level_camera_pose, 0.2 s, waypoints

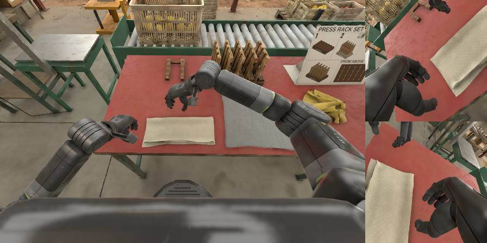R -23 498 383, 0 100 0, -95 0 32, 41, tips 15 19 124, 21 75 125, 4 75 125, -13 75 122, -28 77 109. L -211 523 264, 0 100 1, -15 1 -99, 41, tips 15 -19 124, 21 -74 125, 4 -75 125, -12 -75 122, -27 -77 109. Base. Head 0 57. Camera 1415, 0 85 53, 100 0 0
R494624346500600500405500532041t500500500i500500500m500500500r500500500l500500500 L447631316500600501485501401041t500500500i500500500m500500500r500500500l500500500 B500500500 E500500

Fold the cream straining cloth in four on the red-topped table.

R490625346500600500405500532038t500504500i500498500r500498500l500498500 L447631316500600501475501403035t500494499i500502500m500501500r500502500l500502500 E501500
